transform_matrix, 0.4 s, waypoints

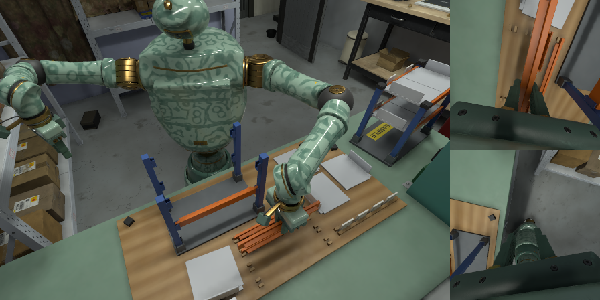R 394 -380 294, 0 0 -100, -55 -83 0, 36. L 568 285 176, 1 1 -100, -88 -48 -1, 18. Base. Camera 895 170 813, -70 -6 -71, -4 100 -5
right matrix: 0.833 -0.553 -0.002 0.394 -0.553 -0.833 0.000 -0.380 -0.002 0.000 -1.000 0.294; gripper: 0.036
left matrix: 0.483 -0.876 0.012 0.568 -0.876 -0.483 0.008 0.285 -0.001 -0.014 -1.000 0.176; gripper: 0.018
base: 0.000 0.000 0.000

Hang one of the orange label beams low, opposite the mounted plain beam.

right matrix: 0.833 -0.553 -0.001 0.393 -0.553 -0.833 0.000 -0.380 -0.001 0.000 -1.000 0.294
left matrix: 0.476 -0.880 0.002 0.520 -0.880 -0.476 0.008 0.218 -0.006 -0.005 -1.000 0.298; gripper: 0.000
